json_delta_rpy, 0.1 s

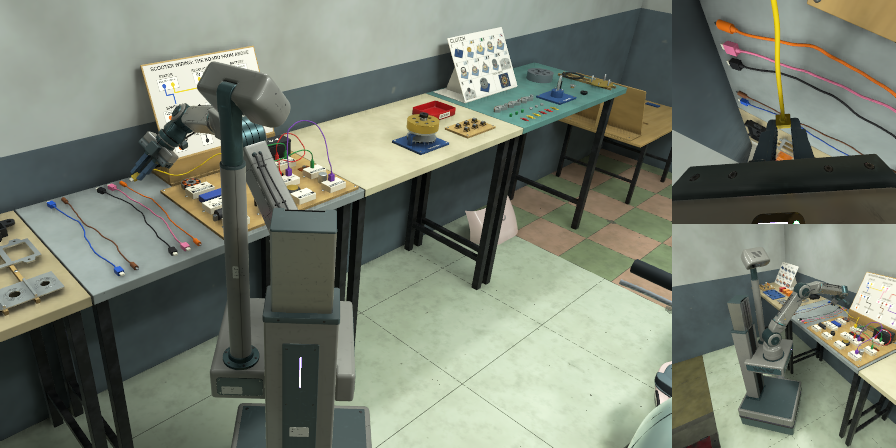R 469 521 958, -26 65 -71, -49 -72 -48, 17. Base. Camera -1247 -33 1808, 86 -2 -50, 0 -100 4

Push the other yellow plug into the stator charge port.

{"arm": {"position": {"x": 2.5, "y": -9.3, "z": 11.9}, "rotation": {"roll": 1.6, "pitch": -7.8, "yaw": 1.2}, "grip": 0.00}}
